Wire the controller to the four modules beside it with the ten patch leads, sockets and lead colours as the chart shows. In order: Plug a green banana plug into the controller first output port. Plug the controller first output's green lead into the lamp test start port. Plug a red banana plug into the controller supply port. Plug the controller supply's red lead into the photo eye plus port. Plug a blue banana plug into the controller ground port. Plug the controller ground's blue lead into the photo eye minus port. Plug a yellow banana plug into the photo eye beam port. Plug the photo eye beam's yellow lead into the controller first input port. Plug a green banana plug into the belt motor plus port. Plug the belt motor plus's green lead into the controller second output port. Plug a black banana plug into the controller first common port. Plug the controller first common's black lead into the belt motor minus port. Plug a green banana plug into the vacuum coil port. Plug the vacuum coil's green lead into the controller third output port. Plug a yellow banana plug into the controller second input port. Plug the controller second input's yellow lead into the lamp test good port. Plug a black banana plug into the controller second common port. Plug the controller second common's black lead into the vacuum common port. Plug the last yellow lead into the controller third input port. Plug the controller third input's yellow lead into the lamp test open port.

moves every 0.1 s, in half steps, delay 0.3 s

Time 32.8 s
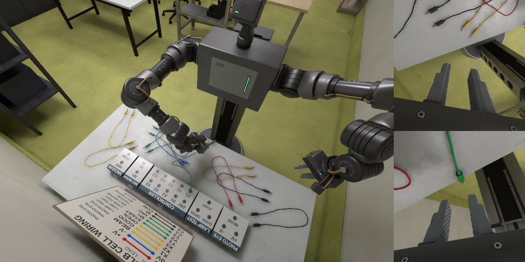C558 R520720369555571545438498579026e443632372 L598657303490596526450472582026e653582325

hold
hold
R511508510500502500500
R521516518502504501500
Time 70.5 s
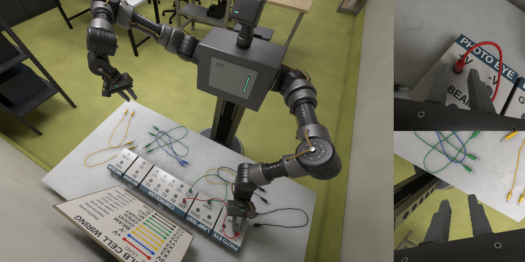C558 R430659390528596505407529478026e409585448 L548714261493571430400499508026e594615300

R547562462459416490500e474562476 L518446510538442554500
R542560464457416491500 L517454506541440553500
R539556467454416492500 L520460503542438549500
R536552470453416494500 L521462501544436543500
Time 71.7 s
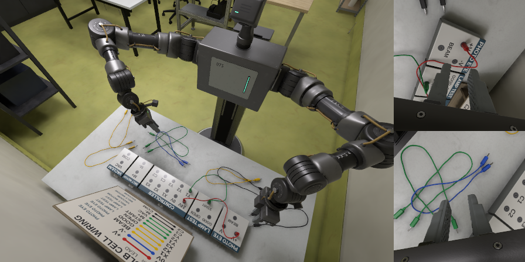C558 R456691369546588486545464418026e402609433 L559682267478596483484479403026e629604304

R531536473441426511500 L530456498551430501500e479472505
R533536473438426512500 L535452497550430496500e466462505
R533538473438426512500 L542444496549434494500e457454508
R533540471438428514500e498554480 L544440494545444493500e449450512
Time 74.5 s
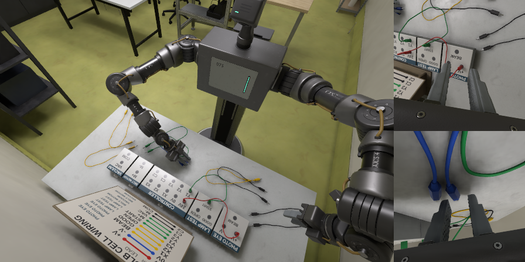C558 R493733343563571468546500589026e414647403 L577657265471592528575540447026e616587309

R500500500500500500474
hold
hold
hold
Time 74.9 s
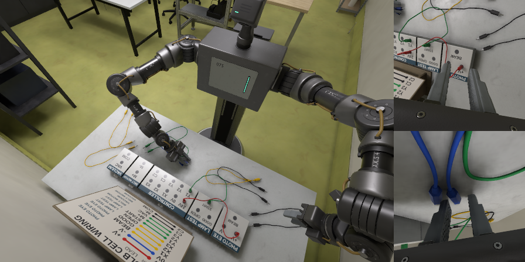C558 R493734343563571468546500589026e414647402 L577657265471592528575540447026e616587309

hold
hold
R500498500
R502490501
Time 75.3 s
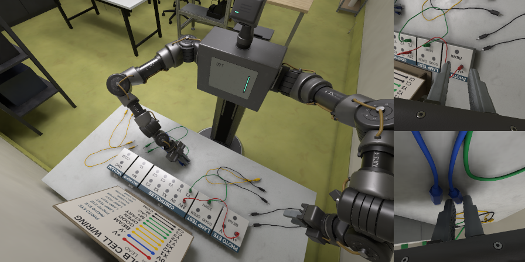C558 R493734343563571468546500589013e414647402 L577657265471592528575540447026e616587309

R504484499
R509482499
R513488500
R515498499
R515506499
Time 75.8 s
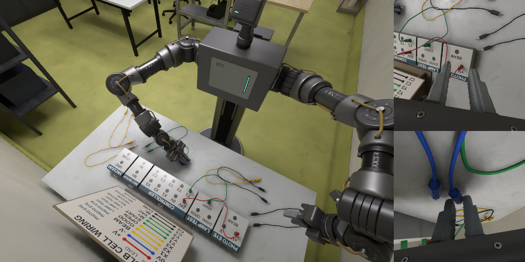C558 R494731343563571467546500589013e414645402 L577657265471592528575540447026e616587309

R511514498
R506518500500500500510
R502514501
hold
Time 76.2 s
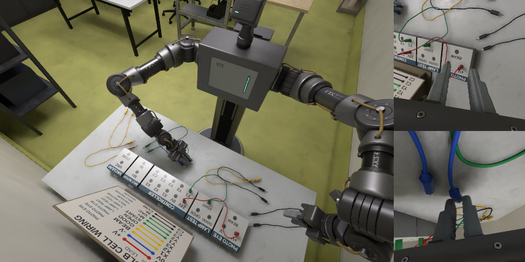C558 R497732342563571468546500589011e415646400 L577657265471592528575540447026e616587309

hold
R498500499
R488504504
R480506510500500500479
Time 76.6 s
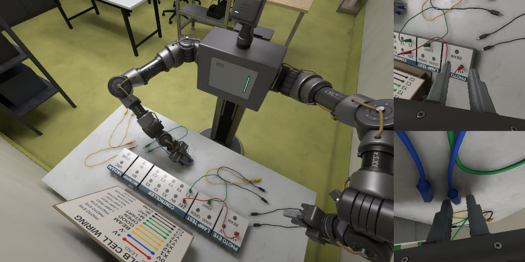C558 R497734342563571468546500589021e416648400 L577657265471592528575540447026e616587309

R483504511
hold
hold
hold
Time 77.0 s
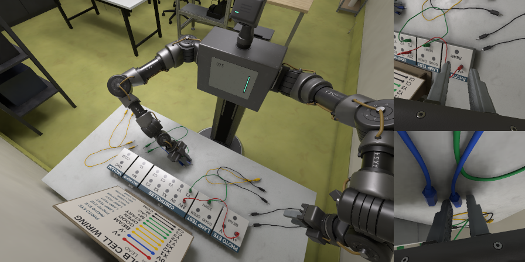C558 R494735344563571468546500589013e414648402 L577657265471592528575540447026e616587309

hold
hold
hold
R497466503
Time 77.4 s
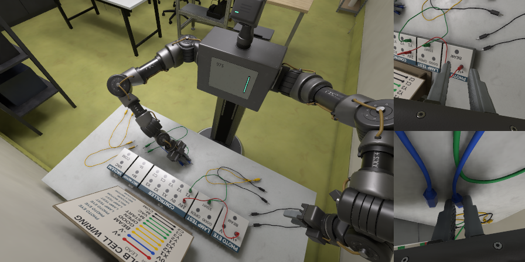C558 R494735344563571468546500589013e414648402 L577657265471592528575540447026e616587309

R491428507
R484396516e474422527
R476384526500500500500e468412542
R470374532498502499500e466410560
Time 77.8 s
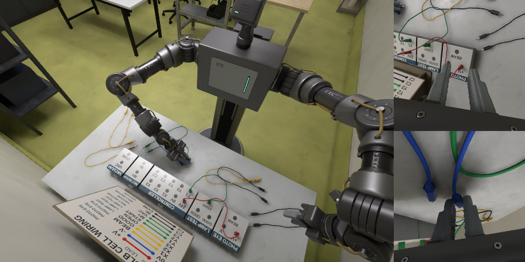C558 R493728344563571467546500589014e412643404 L577657265471592528575540447026e616587309

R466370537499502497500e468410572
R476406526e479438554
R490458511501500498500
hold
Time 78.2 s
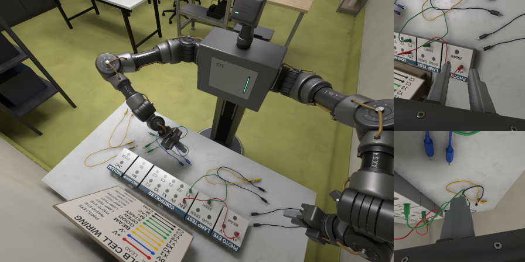C558 R487703351563570466547501588000e406625415 L577657265471592528575540447026e616588309

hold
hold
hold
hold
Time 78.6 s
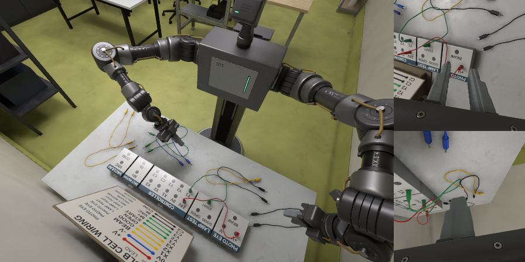C558 R486698352563570466548500588000e404622419 L577657265471592528575540447026e616587309

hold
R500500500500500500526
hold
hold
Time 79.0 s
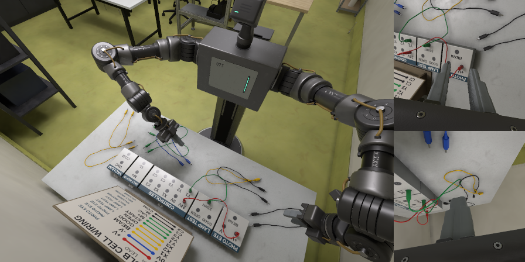C558 R486698352563570466547500588000e404622418 L577657265471592528575540447026e616587309

hold
hold
hold
hold
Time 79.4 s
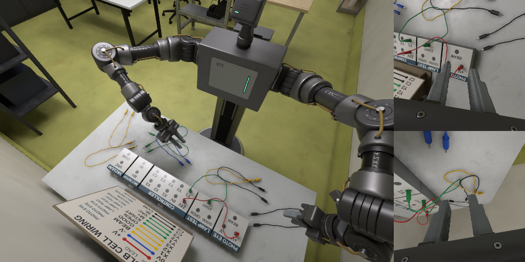C558 R486698352563570466547500588026e404622419 L577657265471592528575540447026e616587309

hold
R490524509502514501500
R481552517501528503500
R481582517501536503500
R488600511500534500500
R500598500500524500500e508578490
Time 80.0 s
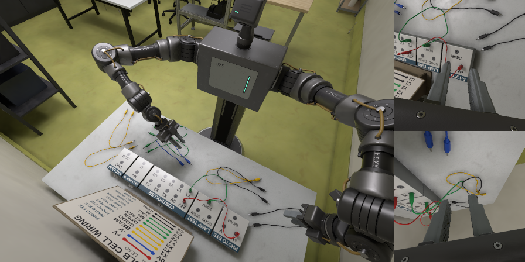C558 R484703353559570461555500583026e403626421 L577657265471592528575540447026e616587309

R510582491500512500500e512560479
R510548489
hold
R502500501
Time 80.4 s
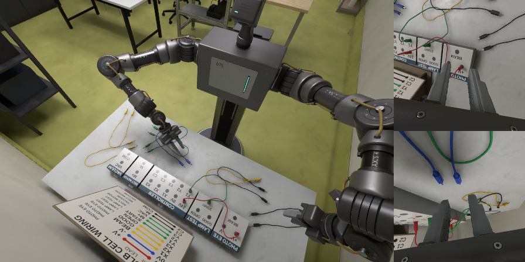C558 R484721354551571451569500572026e404640420 L577657265471592528575540447026e616587309

hold
hold
R512506489501500503500
R525514477503500503500
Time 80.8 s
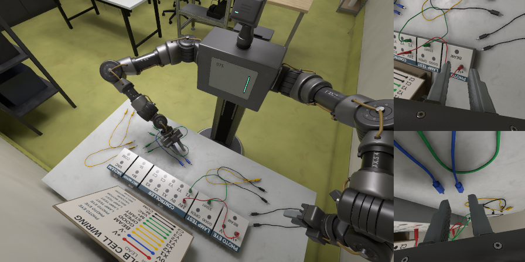C558 R484724353551571451569500572026e405642419 L577657265471592528575540447026e616587309

R532526469506500506500
R533534467507498509500
R528536474
R521532482503500503500
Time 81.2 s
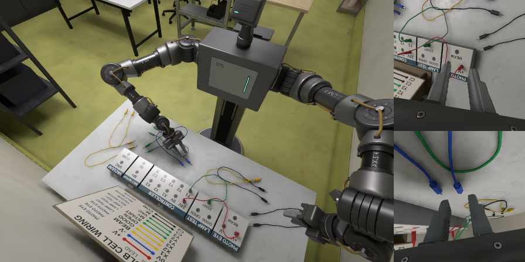C558 R488727350550573453569500572026e408644412 L577657265471592528575540447026e616587309

R512526489
R506518494
hold
hold
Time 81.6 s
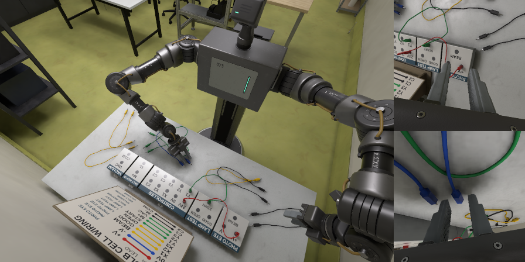C558 R493733345548576455569500573026e413647403 L577657265471592528575540447026e616587309

hold
R500500500500500500474
hold
hold
hold
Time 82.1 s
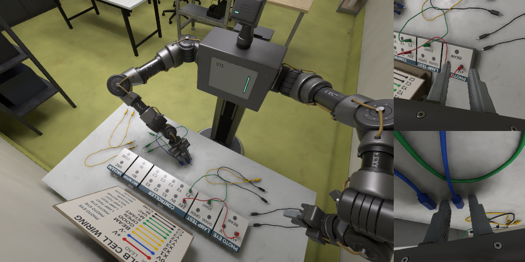C558 R493735345548576455569500573026e414649403 L577657265471592528575540447026e616587309

hold
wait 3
R497464503e493470502
R493428508e484442509
R486396516498500499500e472416524
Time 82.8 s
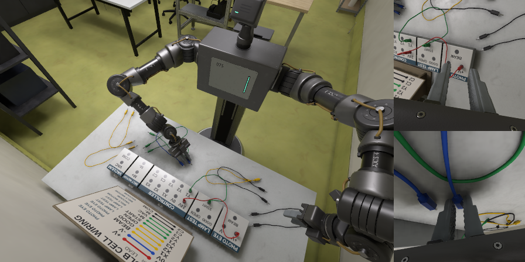C558 R493735345548576455569500573013e414649403 L577657265471592528575540447026e616587309

R481382525e470408536
R473370529499500497500e471400551
R469368534499500497500e474398563
R471368534499500497500
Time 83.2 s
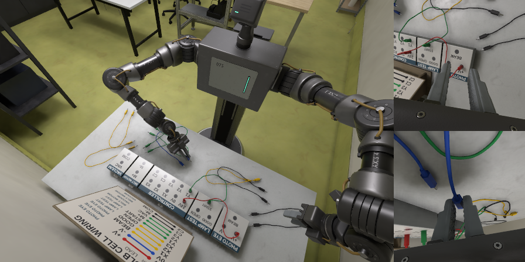C558 R491719347548575454569500572013e409634408 L577657265471592528575540447026e616588309

R472364532497500497500
R474366531497500497500
R477362528497500497500e495416587
R482362521497500497500e504420578
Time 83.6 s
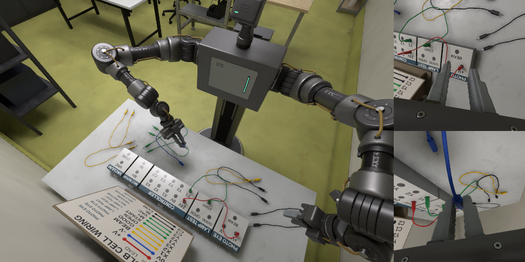C558 R485692354549574453569500572013e404614422 L577657265471592528575540447026e616587309

R488360515497500497500e511426572
R492360510498500495500e513438566
R495358507498502495500e515444558
R498358506496502494500e519450549
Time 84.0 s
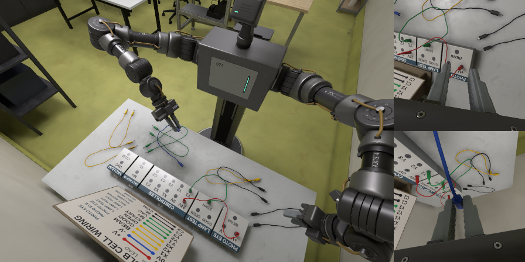C558 R481664359550571451570501572013e404598439 L577657265471592528575540447026e616587309

R501356503495500496500e520452541
R502356501495500496500e520456533
R505358498494502494500e523456525
R505358498492502493500e524458521
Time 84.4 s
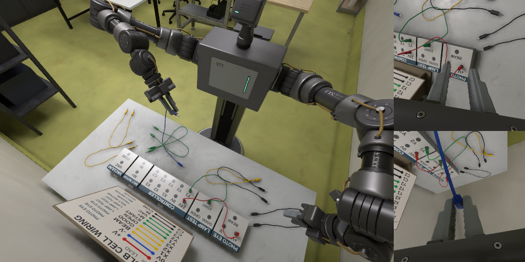C558 R480636361552568448570501571013e408588450 L577657265471592528575540447026e616587309

R505356498493502491500e526460518
R506356500491502490500e523466514
R511366504486504486500e518474515
R535414516481504483500
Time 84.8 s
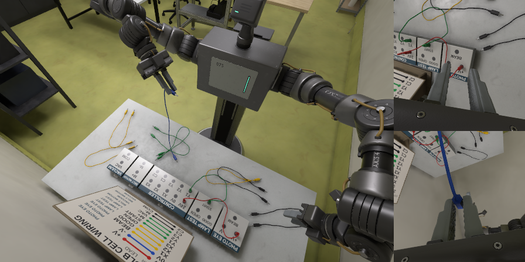C558 R481606360554563445571501570013e413579454 L577657265471592528575540447026e616587309

R558470527478504477500
R576534514481504481500
R581572486490504486500
R581580446509512482500e517476423
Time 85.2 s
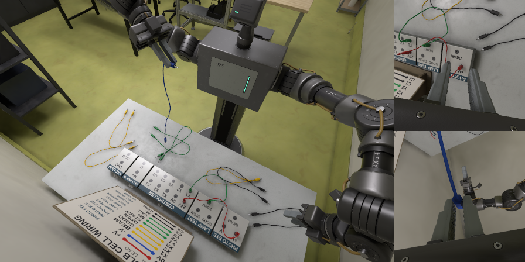C558 R486584362558552437573501568013e414578458 L577657265471592528575540447026e616587309

R577568415526524475500e539454395
R570566404537534468500e552452383
R562572407540540463500e557464380
R551580416542544460500e558476383
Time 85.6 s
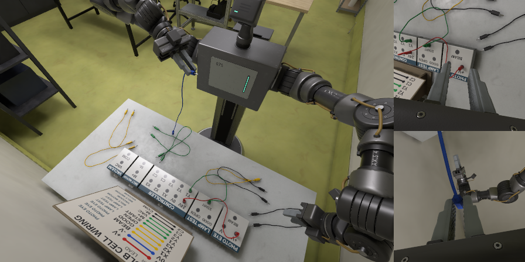C558 R501596357560543432577492563013e416574445 L577657265472592528575539447026e616587309

R542586422542548458500e559488387
R535590425543550456500e559500393
R528592427544554454500e557510399
R520594433543556451500e552518406
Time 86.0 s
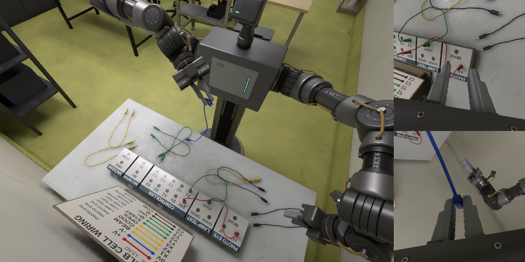C558 R514611338552548430584456532013e428569421 L577657265471592528575540447026e616587309

R509594438541558451500e548526413
R497594444539562448500e540534423
R486592449538564448500e533542429
R478590454536566447500e524546438
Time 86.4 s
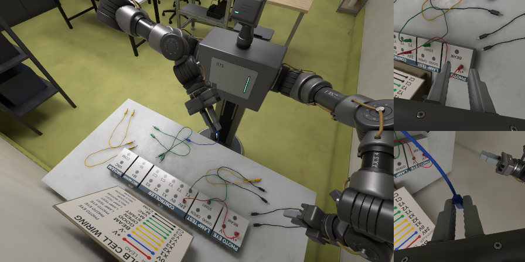C558 R519629324542554427567427485013e438572401 L577657265471592528575540447026e616587309

R470584458532566446500e516548448
R463584461530568445500e507552456
R455582465528568444500e501556462
R449580469526570445500
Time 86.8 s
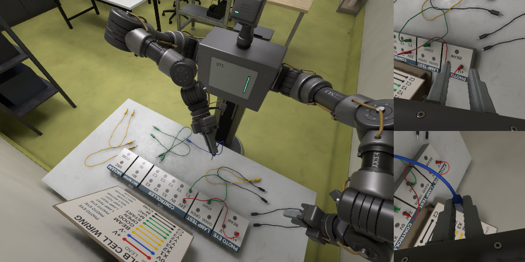C558 R516647313530560426520420444012e443582389 L577657265471592528575540447026e616587309

R446578472521570446500
R443578476519572445500
R438578478517572447500e486564480
R436578477512572447500e486562485
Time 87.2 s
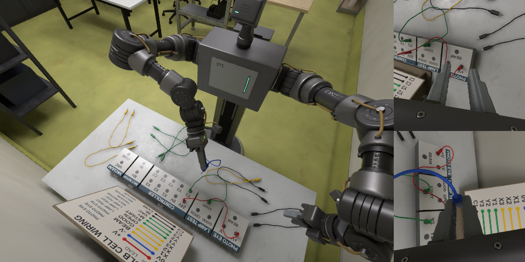C558 R507664306518564426460436435011e442594381 L577657265471592528575540447026e616587309

R435580479510572448500
R437586480508572448500
R439588481504568453500
R443598482502552465500e484586497
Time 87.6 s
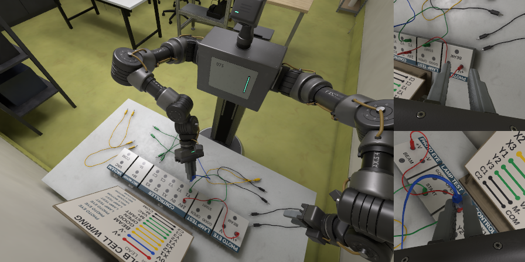C558 R494681301506568427413467463011e439608378 L577657265471592528575540447026e616587309

R450604485502534477500e485584505
R465598490500516487500e486574504
R480580495499506496500
R492546499
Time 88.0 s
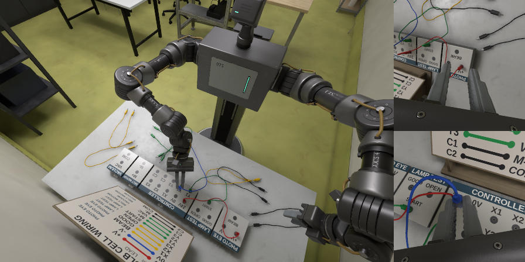C558 R482700297495570429400496503011e436626377 L577657265471592528575540447026e616587309

hold
hold
R502498501
hold
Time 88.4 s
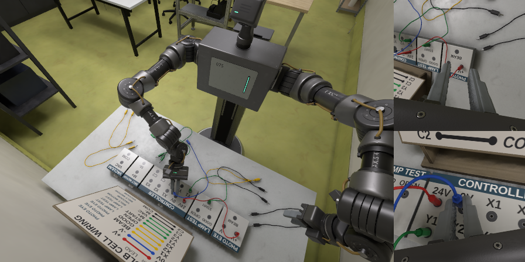C558 R478714296494570429400500508011e435634378 L577657265471592528575540447026e616587309

hold
R500502500
R500508500502500501500
R502512501504500499500
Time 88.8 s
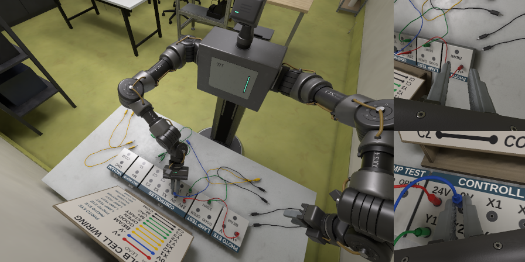C558 R478714296494570429400500508011e435634378 L577657265471592528575540447026e616587309

R502512501
R500512500
R499512502
R499510502
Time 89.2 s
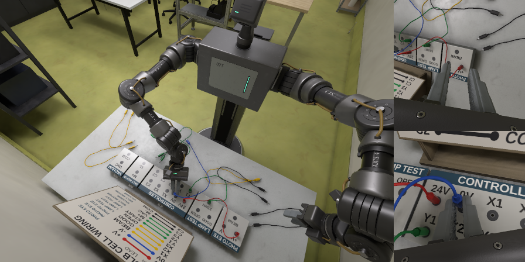C558 R478716296494572430400500508011e436635377 L577657265471592528575540447026e616587309

R499510502
R500512500
R500512500
R500514500
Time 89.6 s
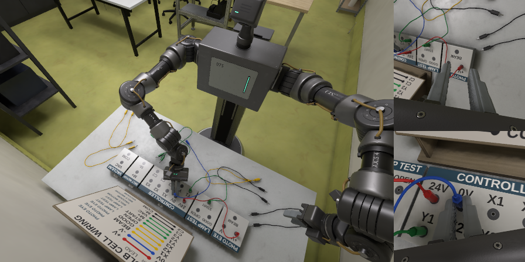C558 R478718296494572430400500508011e436637377 L577657265471592528575540447026e616587309

R500516500
R500518500
R500516500
R500520500e508506496
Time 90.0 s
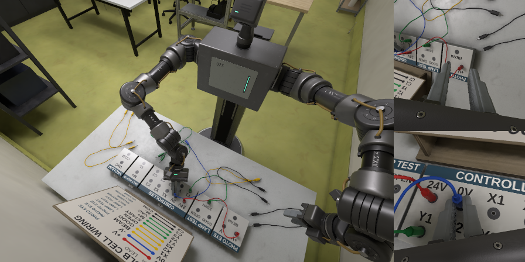C558 R478720296494571430400500508011e436639377 L577657265471592528575540447026e616587309

R500524500
R500528500
R500526500
R500502500503500499500
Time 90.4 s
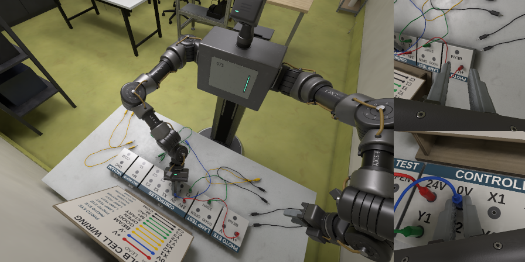C558 R478721296494570429400500508011e436639377 L577657265471592528575540447026e616587309

hold
hold
hold
hold
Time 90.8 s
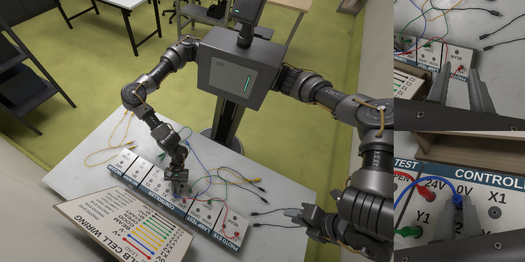C558 R478721296494571430400500508011e436640377 L577657265471592528575540447026e616587309

hold
R502500501504500501500
R502498501
hold
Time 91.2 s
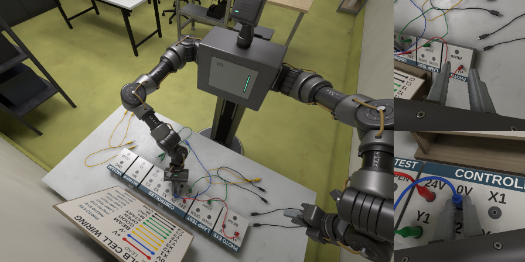C558 R478721296494571430400500508011e436640377 L577657265471592528575540447026e616587309

hold
hold
R501498503500498500515
hold
hold
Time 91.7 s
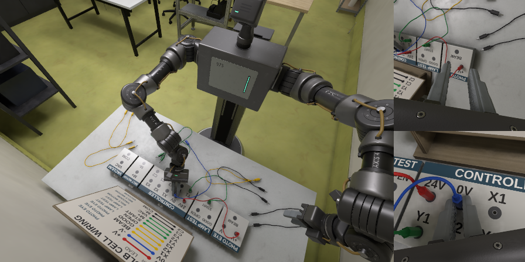C558 R478721296494572431400500508011e437639377 L577657265471592528575540447026e616587309

hold
R499484510 L488504515500502500500
R499460527 L470508538499506502500
R499430546501500498500e474444519 L450516565500512506500
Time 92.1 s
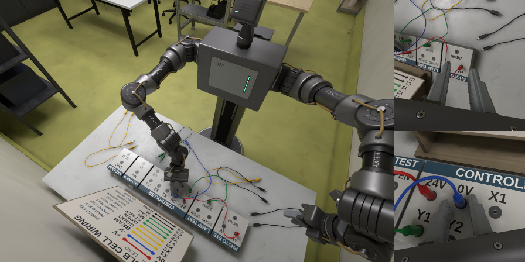C558 R479721296494572431400499507026e436639377 L577657265471592528575540447026e616587309

R498410561503500499500e472426520 L434522585499516508500
R486404569511498498500e467410533 L426534595499522510500
R473408575524494493500e458406547 L421546597499528515500
R458420583534490489500e450412563 L422558595500534519500
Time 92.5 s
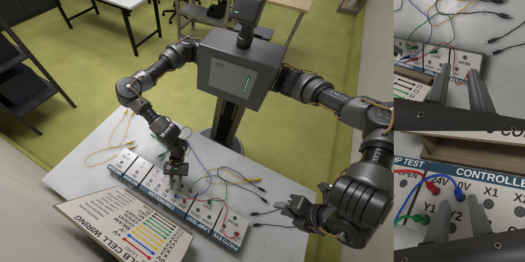C558 R478709305495572431400500507026e431630380 L568661276471591530570542441026e625590309

R448432588538490488500e446420576 L423564592499538521500
R441440594541490487500 L426570590498542525500
R439446595540488489500 L428570589497546527500
R436448598540488489500 L431572588498548531500
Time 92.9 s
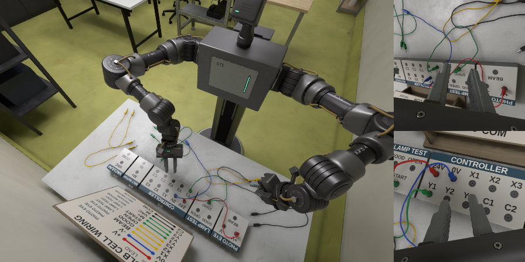C558 R471692321503584446400506502026e422612392 L552671296469588536549547427026e628599305

R435452600538488488500 L431570588496550535500
R432452601536490487500 L431568586496552537500e458554481
R431452605534490489500 L429564587492554540500e451552483
R429450606531490490500e479466577 L429560587492552542500e445556489
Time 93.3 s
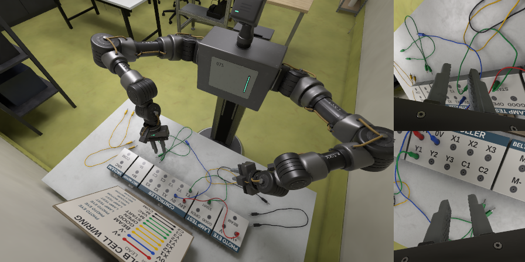C558 R458682341514595471401514497026e413603409 L538685314465582545513552415026e623610301

R428450608529492491500e490454577 L430560590493552544500e440562489
R429448606526494492500e495448579 L428558589492550546500
R430450607522494493500e502450579 L428558589492548546500
R434452604519494494500e506452579 L428560589490544545500
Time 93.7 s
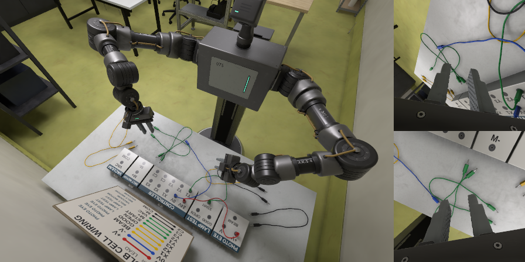C558 R444672362522597492403522494026e408596426 L524698332461574555467544417026e611621298

R432452601515496495500e509456575 L428562591490542545500
R441458589510498497500e510466569 L431562588491536543500
R451464574e510472561 L435566581492532540500
R467476552e509480541 L445566572493526532500
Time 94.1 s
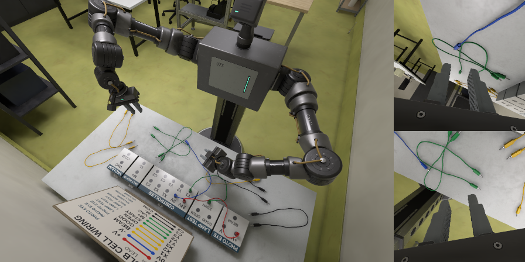C558 R430662383527596505404527494026e409587443 L509709350458565564431523431026e596635299

R484486526 L459564556494518523500
L477550536497510514500
R500500500 L490526516
R501500498 L497508501499500502500
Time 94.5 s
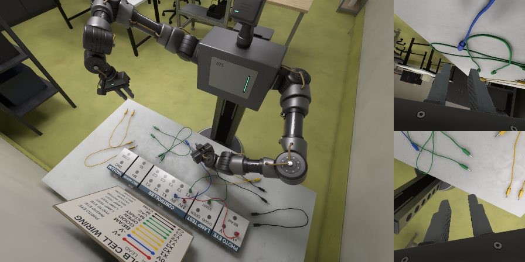C558 R423657395528596506404528494026e410583452 L498722365457558569416503445026e582649303

hold
hold
L493502513
L488504523
